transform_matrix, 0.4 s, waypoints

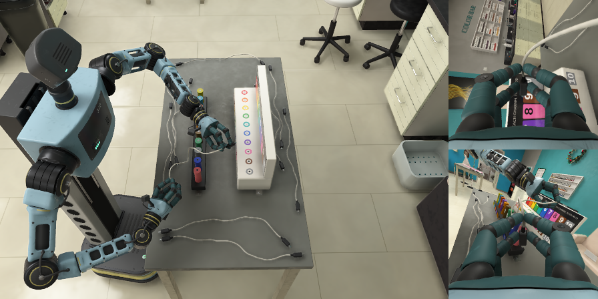R 365 -59 173, 25 97 5, 88 -25 41, 0, tips 19 -7 129, 19 8 129, -19 12 131, -19 -13 131. L 533 106 224, 75 -64 -17, -27 -6 -96, 0, tips 19 7 129, 19 -9 129, -19 -12 131, -19 13 131. Base. Camera 657 -670 1306, -9 57 -82, 99 16 0
right matrix: -0.412 0.876 0.252 0.365 0.063 -0.249 0.967 -0.059 0.909 0.414 0.048 0.173; gripper: 0.000; thumb: 0.019 -0.007 0.129; index: 0.019 0.008 0.129; middle: -0.019 0.012 0.131; ring: -0.019 -0.013 0.131
left matrix: -0.608 -0.274 0.746 0.533 -0.762 -0.065 -0.645 0.106 0.225 -0.960 -0.169 0.224; gripper: 0.000; thumb: 0.019 0.007 0.129; index: 0.019 -0.009 0.129; middle: -0.019 -0.012 0.131; ring: -0.019 0.013 0.131
base: 0.000 0.000 0.000

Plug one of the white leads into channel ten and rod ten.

right matrix: -0.204 0.894 0.399 0.352 -0.094 -0.423 0.901 -0.005 0.974 0.146 0.170 0.185; thumb: 0.019 0.002 0.125; index: 0.019 -0.005 0.123; middle: -0.019 -0.007 0.122; ring: -0.019 0.007 0.122
left matrix: -0.305 -0.625 0.718 0.561 -0.745 -0.313 -0.589 0.130 0.593 -0.715 -0.370 0.207; thumb: 0.019 -0.004 0.123; index: 0.019 0.010 0.119; middle: -0.019 0.015 0.117; ring: -0.019 -0.014 0.117
